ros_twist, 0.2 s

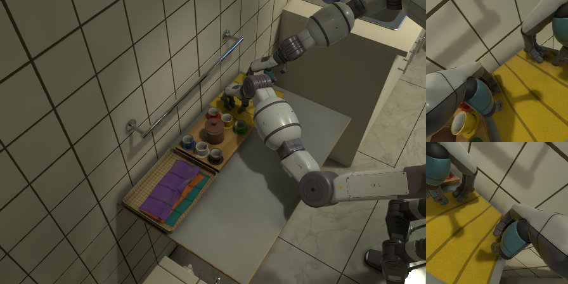R 814 -327 19, 0 0 -100, 100 -6 0, 20, tips 22 40 151, 30 78 153, 6 82 153. L 864 -155 20, 0 0 -100, -91 40 0, 22, tips 22 -41 151, 30 -83 154, 6 -83 153. Base. Camera 507 987 1278, 24 -58 -78, -94 -35 -2

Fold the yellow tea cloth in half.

right_twist: {linear: {x: 0.000, y: 0.000, z: -0.002}, angular: {x: 0.00, y: 0.00, z: 0.00}}
right_gripper: {position: 0.014}
right_thumb: {thumb_x: 0.000, thumb_y: 0.000, thumb_z: 0.000}
right_index: {index_x: -0.005, index_y: -0.005, index_z: 0.001}
right_middle: {middle_x: 0.000, middle_y: -0.006, middle_z: -0.001}
left_twist: {linear: {x: 0.001, y: 0.001, z: -0.007}, angular: {x: 0.01, y: 0.01, z: 0.00}}
left_gripper: {position: 0.014}
left_thumb: {thumb_x: -0.001, thumb_y: -0.005, thumb_z: 0.000}
left_index: {index_x: 0.000, index_y: 0.005, index_z: 0.000}
left_middle: {middle_x: 0.000, middle_y: 0.005, middle_z: 0.001}
cmd_vel: {linear: {x: 0.000, y: 0.000}, angular: {z: 0.00}}
